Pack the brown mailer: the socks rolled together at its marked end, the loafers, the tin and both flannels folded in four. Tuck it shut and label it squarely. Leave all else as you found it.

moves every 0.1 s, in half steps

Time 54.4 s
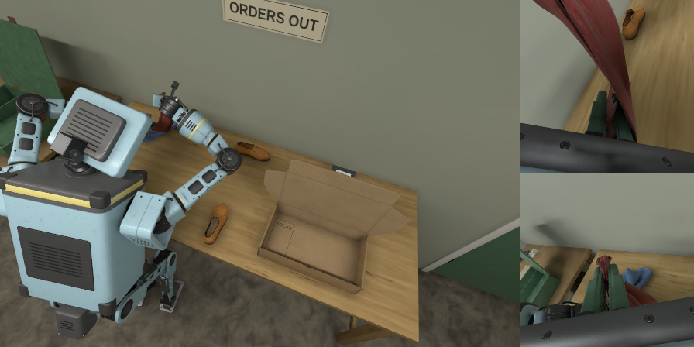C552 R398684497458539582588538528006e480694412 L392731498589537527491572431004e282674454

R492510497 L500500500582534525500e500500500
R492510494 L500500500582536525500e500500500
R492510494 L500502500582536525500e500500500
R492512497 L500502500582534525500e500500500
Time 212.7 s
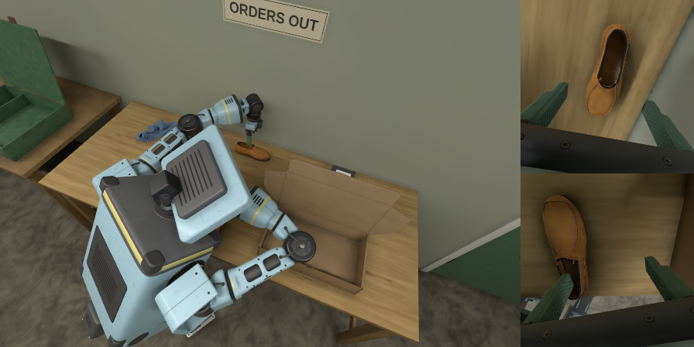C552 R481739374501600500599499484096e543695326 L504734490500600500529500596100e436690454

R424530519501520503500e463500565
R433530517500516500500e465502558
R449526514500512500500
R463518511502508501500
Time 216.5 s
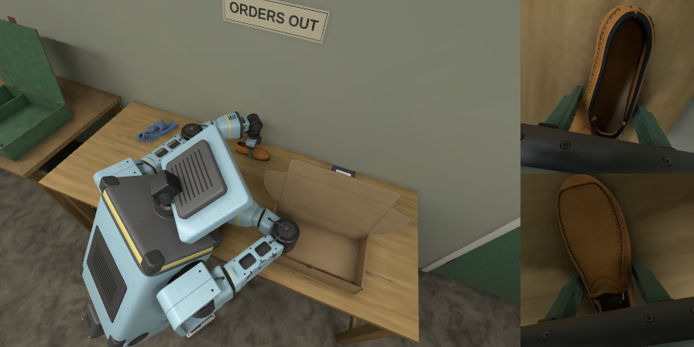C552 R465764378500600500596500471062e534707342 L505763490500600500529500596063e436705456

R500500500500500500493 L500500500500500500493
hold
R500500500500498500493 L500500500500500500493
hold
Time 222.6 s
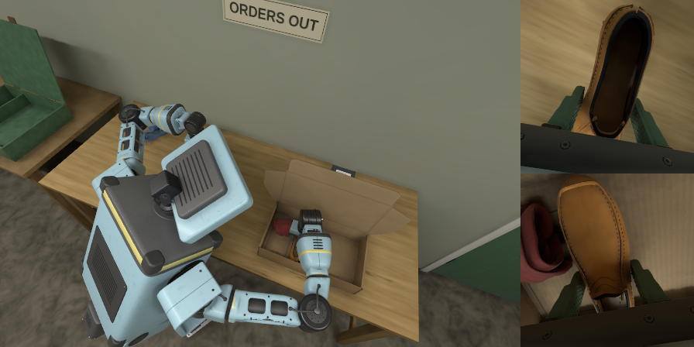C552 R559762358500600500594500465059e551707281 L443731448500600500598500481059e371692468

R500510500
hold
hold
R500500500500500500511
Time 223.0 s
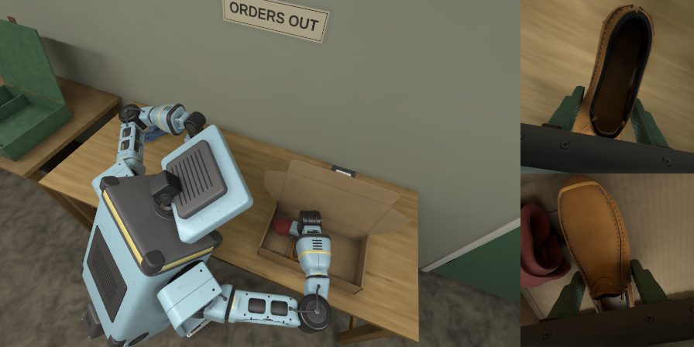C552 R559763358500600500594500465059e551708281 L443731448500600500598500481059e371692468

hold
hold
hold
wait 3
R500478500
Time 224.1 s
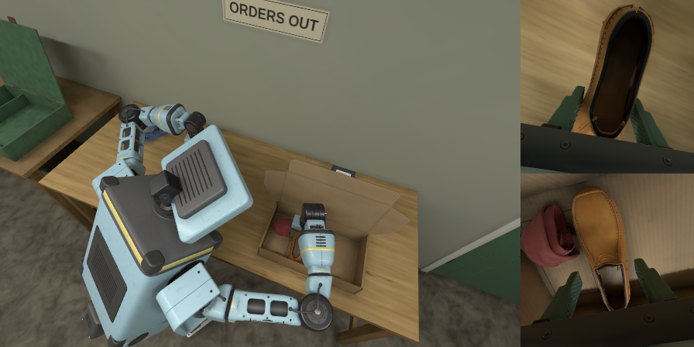C552 R558747358500600500593500464070e551703281 L443731448500600500598500481059e371692468

R496426485503514499500e497468486
R494444477506524499500e495472472
R493458468506530499500
R492464466506532499500
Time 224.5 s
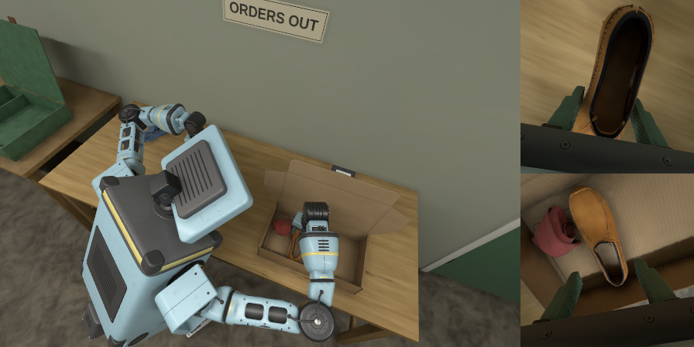C552 R557735352501600504585501447070e550697276 L443731448500600500598500481059e371692468

R492468466507534500500
R492470466507534500500
R492476466504534501500
R495484468504534505500
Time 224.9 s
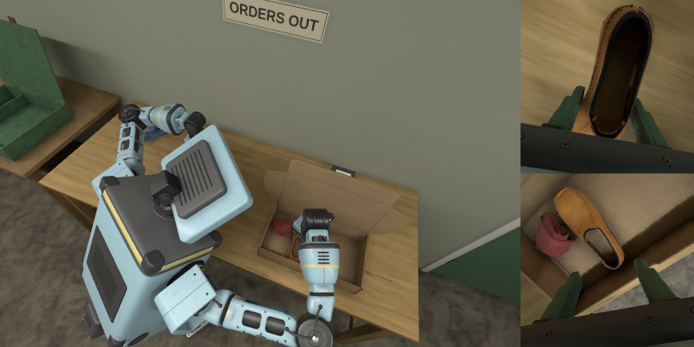C552 R555729345503600508568504427070e548696267 L443731448500600500598500481059e371692468

R497492469503534507500
R498498467502534508500
R498500467502534508500
R497500469502532508500
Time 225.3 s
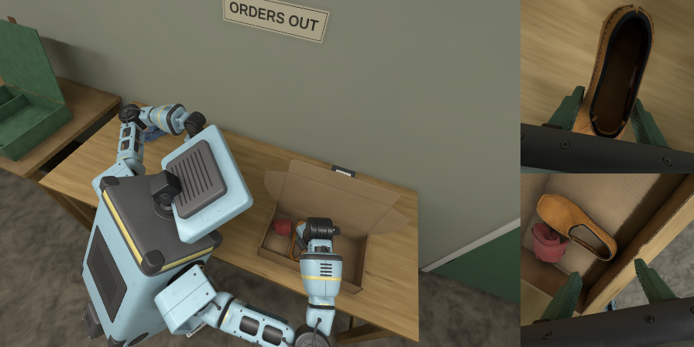C552 R555728339499600510548509413070e546697260 L443731448500600500598500481059e371692468

R499500470502532508500
R499500470502534508500
R497500469502534508500
R497500469502534508500
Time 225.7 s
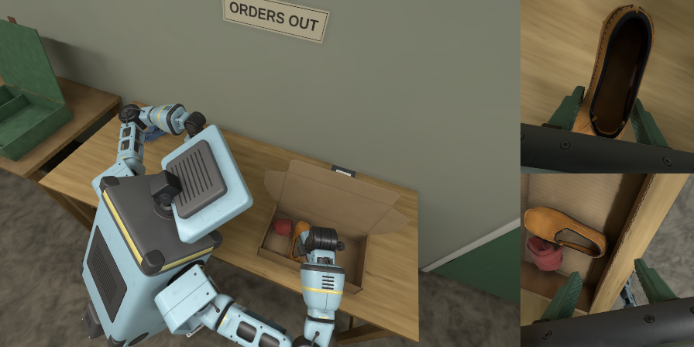C552 R555728331495599512521513403070e543698253 L443731448500600500598500481059e371692468

R499502470502532508500
R499502470502532508500
R500500468502534508500
R499498470502534508500
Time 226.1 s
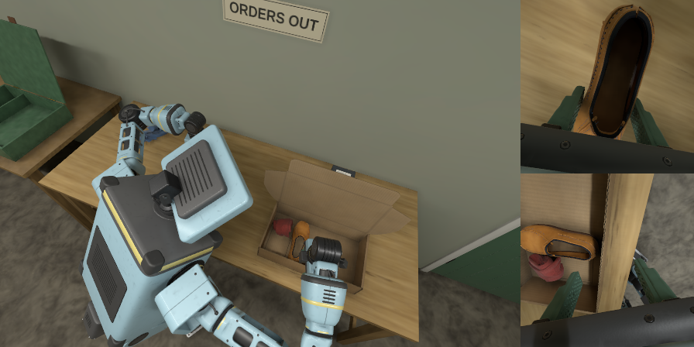C552 R554728324492599515494514401070e539699246 L443731448500600500598500481059e371692468

R497498469503532507500
R497500469503532507500
R499500470502534508500
R499500470502534508500
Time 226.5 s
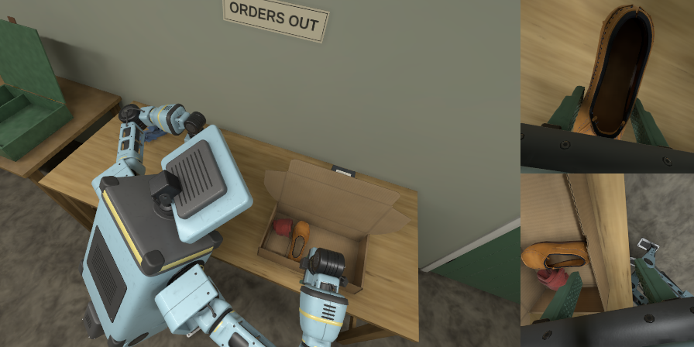C552 R554728317491598519468515406070e534700239 L443731448500600500598500481059e371692468

R499500470502534508500
R500500468503534509500
R500500468503532509500
R499500470502532508500
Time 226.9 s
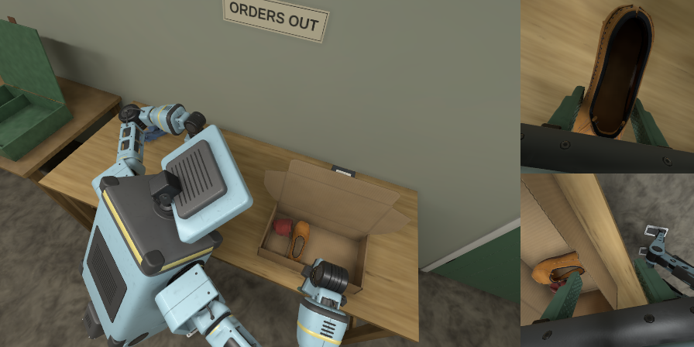C552 R554728310490597523444513418070e529701233 L443731448500600500598500481059e371692468

R499500470502534508500
R499500470502534508500
R499500470502534508500
R499500470502534508500
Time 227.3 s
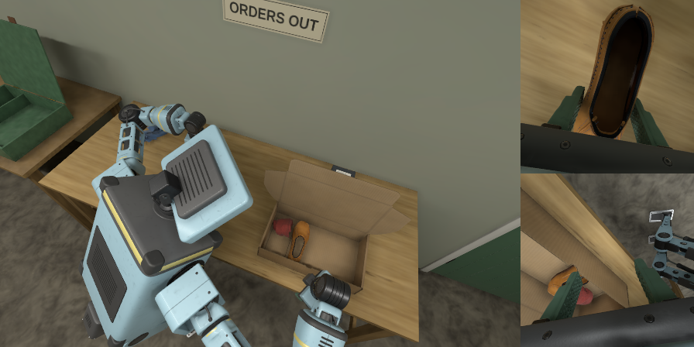C552 R554728304490596527424510436070e523701227 L443731448500600500598500481059e371692468

R501500470503532507500e474510478
R501500470503532507500
R500500468502534508500
R499498470502534508500
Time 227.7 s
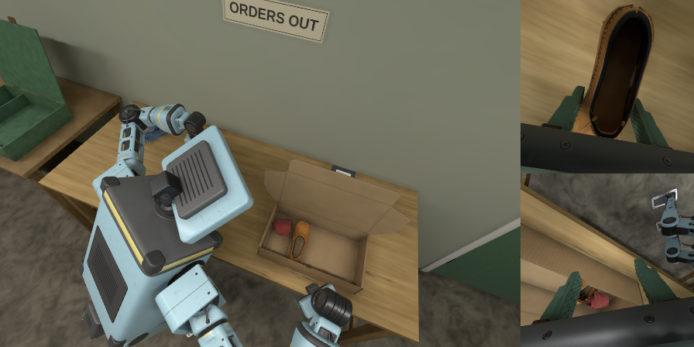C552 R554728298492595530411507455070e516703222 L443731448500600500598500481059e371693468

R499500470502532508500
R500500471502530508500e477508484
R501500474501528506500e480512486
R501500481499520504500e484504492
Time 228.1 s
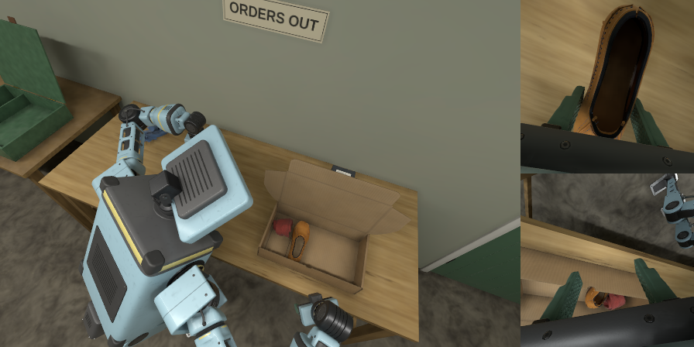C552 R554728291494594533402502479070e511705218 L443731448500600500598500481059e371692468

R499502487499514504500e488502492
R499500494501508503500
hold
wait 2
B500499501
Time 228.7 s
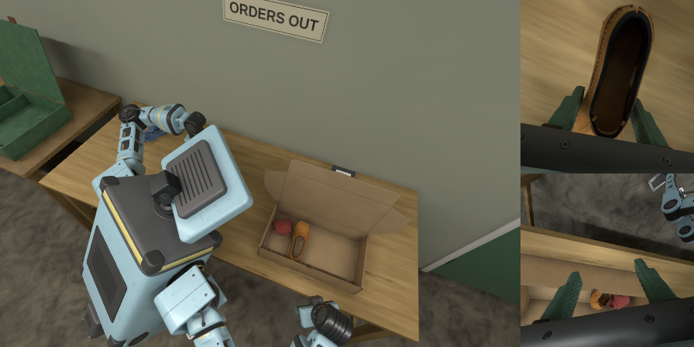C552 R554728290494594534401500484070e509705217 L443731448500600500598500481059e371692468

B499496504
B499492509
B499488513
B498484517
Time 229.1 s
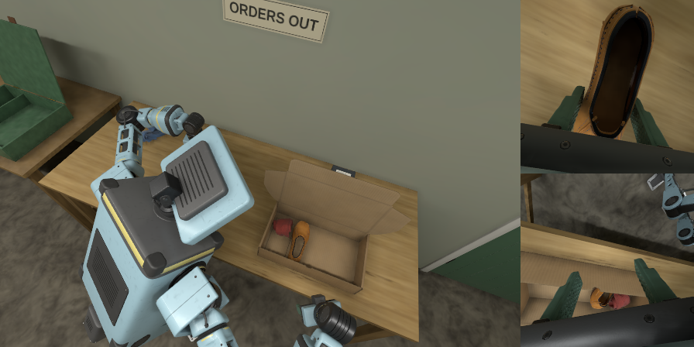C552 R556727291494594533402500481070e514705217 L442731446500600500599500484059e369692465

B498480521
B498476526
B497473529
B497471531
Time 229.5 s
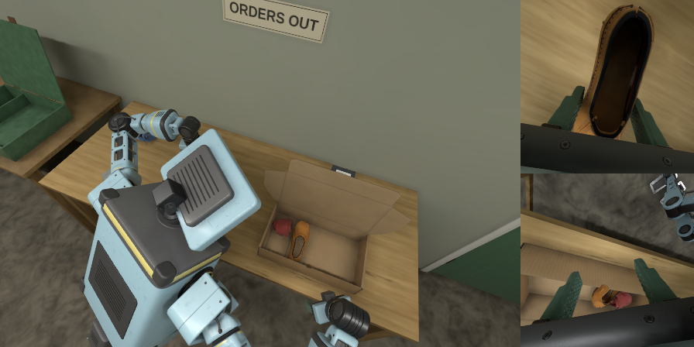C552 R565728293491594533404500474070e527705217 L439731439500600500600500492059e365692452

B497469534
B497466537
B497465538
L501498498 B497464539
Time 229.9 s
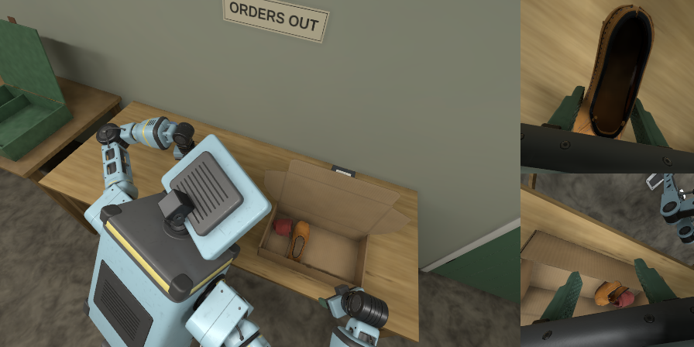C552 R576728298487594532407500463070e548705218 L434731429500600500600500503059e359692434

B497463540
B497462540
B497463540
B497464539
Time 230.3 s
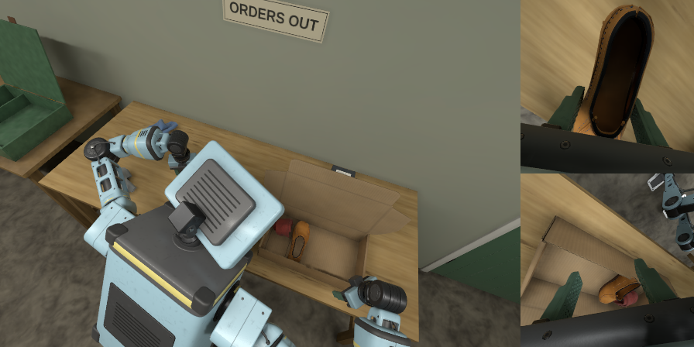C552 R588728305483594530412500452070e570705222 L431731418500600500599500515059e356692413

R500500500 B497465538
B497466536
B497468534
B497471531
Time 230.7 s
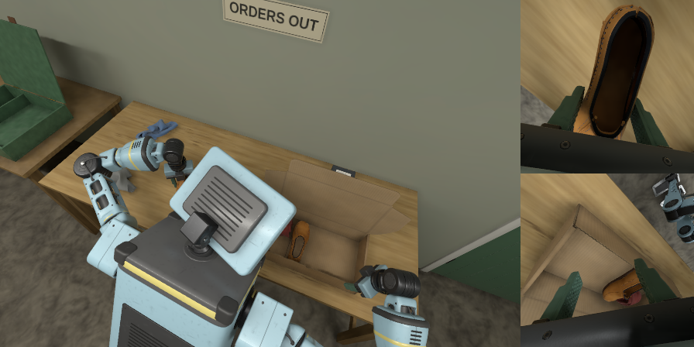C552 R598728313480594528418500442070e590705228 L430731407500600500597500526059e356692394

B498475528
B498478524
B498481520
B498484517
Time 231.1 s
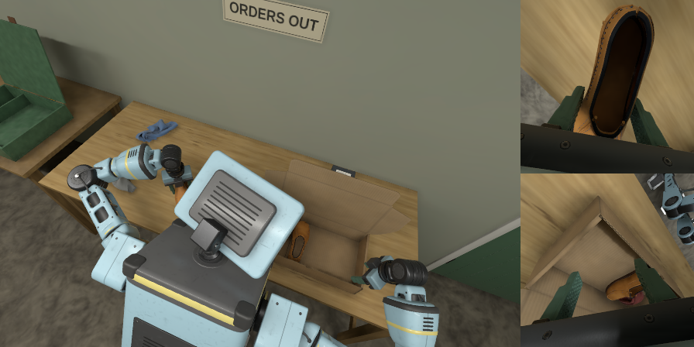C552 R605728319478594526423500436070e602705234 L430731400500600500594500533059e357692381

B499488513
B499493508
B499497503
B500499501
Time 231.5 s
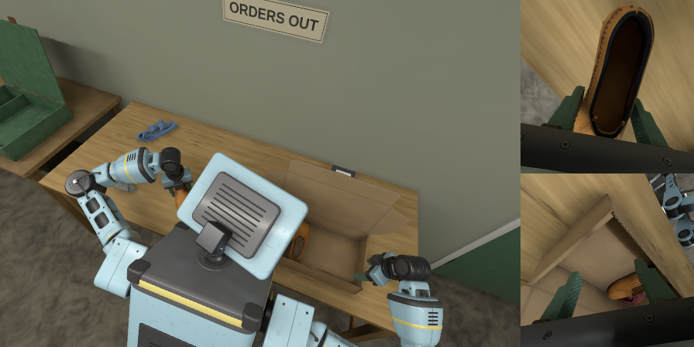C552 R607728321477594526425500434070e607705236 L430731397500600500593500536059e357692376

B500497501
B499494501
B499491502
B499489503
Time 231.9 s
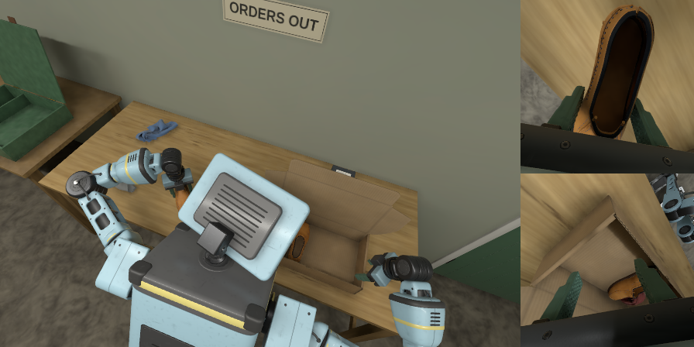C552 R609728320477594525425500434070e609705235 L431731396500600500593500536059e359692375

B498486503
B498484503
B498481504
B498479505
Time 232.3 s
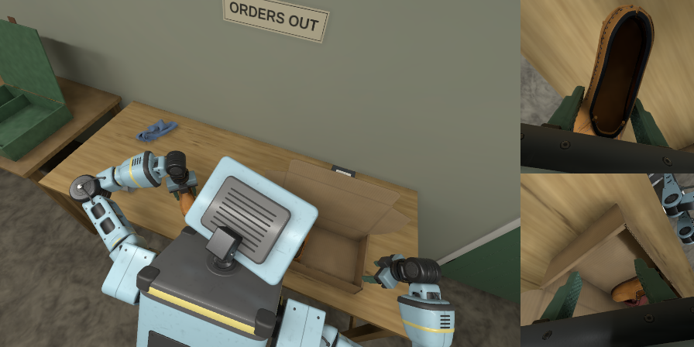C552 R615728319477594525426500433070e616705234 L436731392500600500593500537059e364692371

B497477505
B497475506
B497473506
B497471506
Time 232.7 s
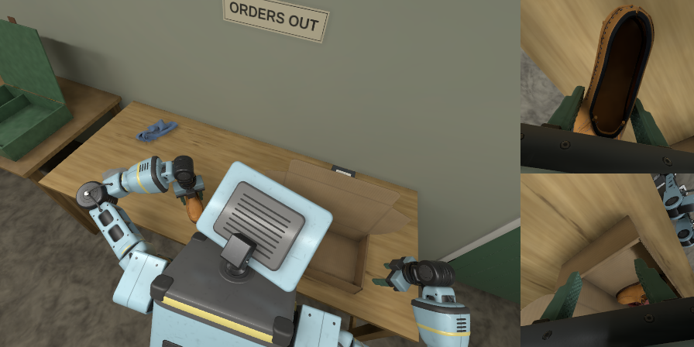C552 R624728317477594525427500432070e627705232 L444731387500600500592500539059e373692364

B496469507
B496468508
B496467508
B496465508
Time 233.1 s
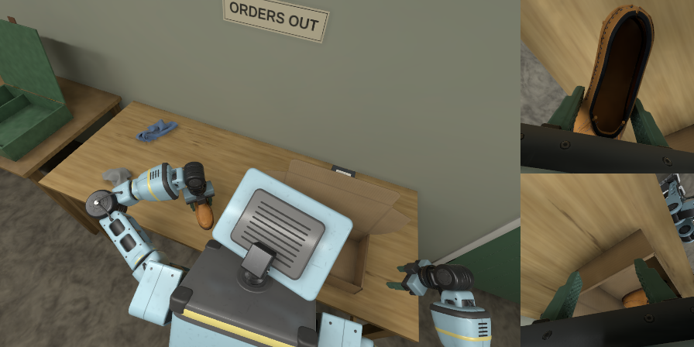C552 R636728314476594524429500430070e641705229 L455731380500600500591500541059e384692356

B496464508
B496463508
B496462508
B496461509
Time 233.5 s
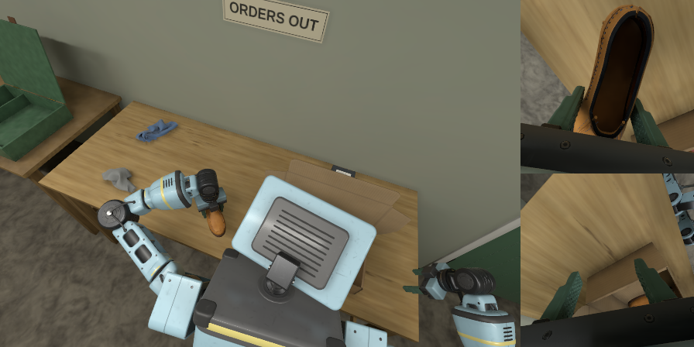C552 R650728311475594524430500428070e657705227 L467731373500600500590500543059e397692347

B496461509
B496461509
B496461509
B495461509
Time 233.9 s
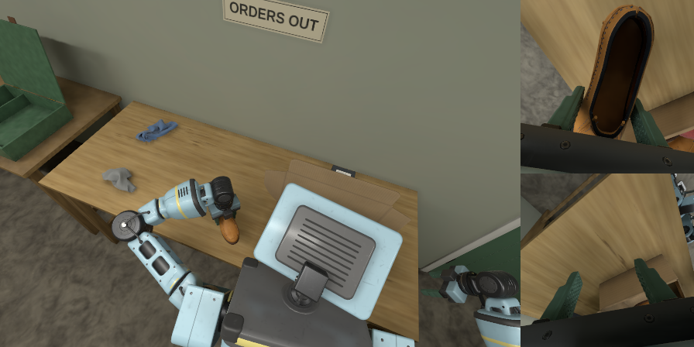C552 R665728309475594523432500426070e674705225 L481731366500600500589500546059e411692338

B495461508
R500500500 B496462508
B496463509
B496463509
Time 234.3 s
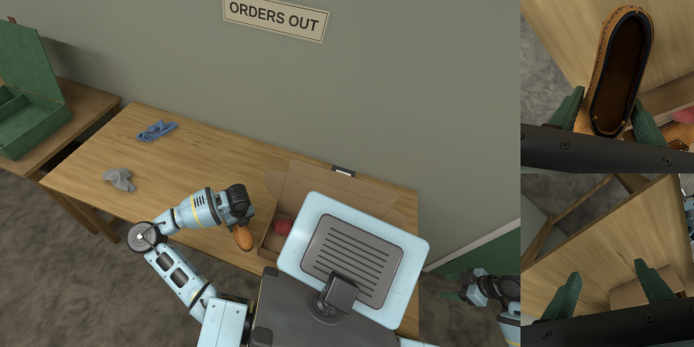C552 R680728307474594522434500425070e691705223 L494731359500600500588500548059e425692329

B496464508
B496465507
B496466507
B496468507
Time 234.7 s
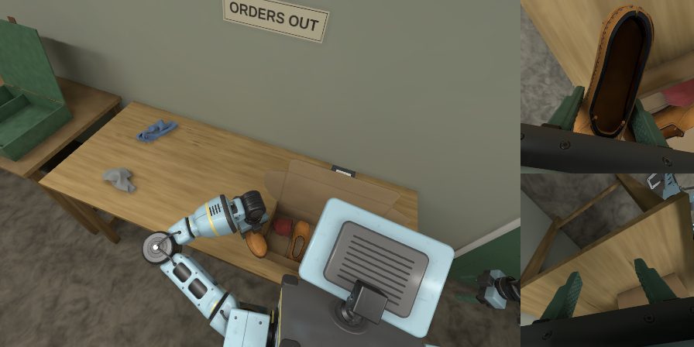C552 R694728306474594522436500423070e707705222 L506731353500600500586500550059e438692321

B497470507
B497471507
B497473506
B497475506
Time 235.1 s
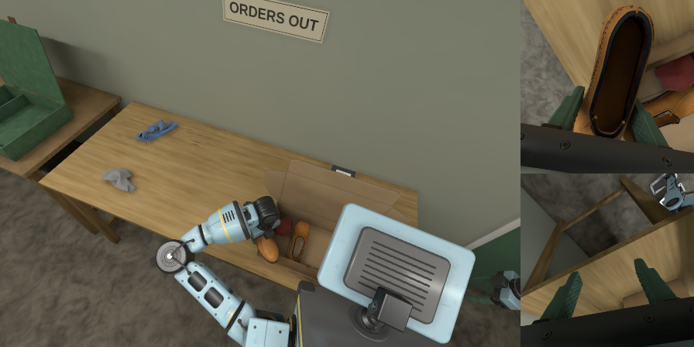C552 R703728305473594521438500422070e720705221 L515731349500600500585500552059e449692315

B497477505
B498480505
B498482504
B498484504
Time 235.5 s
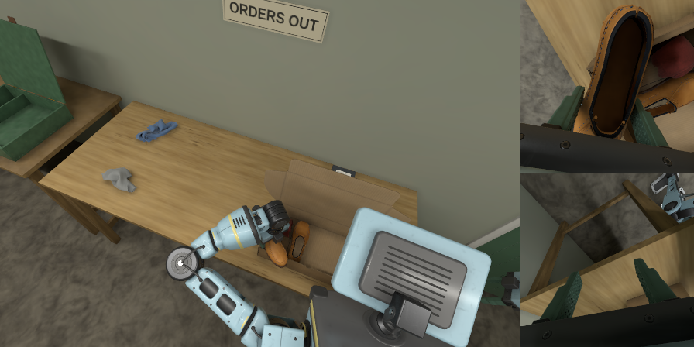C552 R713728305473594521439500421070e729705221 L524731345500600500585500553059e457692311

B498487503
B499489502
B499492502
B500494501
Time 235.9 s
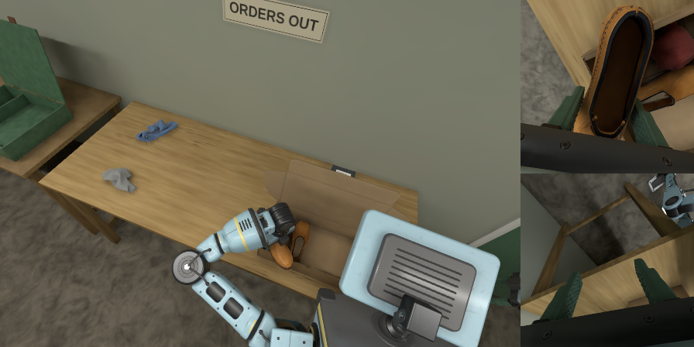C552 R717728304473594520440500420070e734705221 L528731343500600500584500554059e461692309

hold
B500499501
B501499505
B502497509
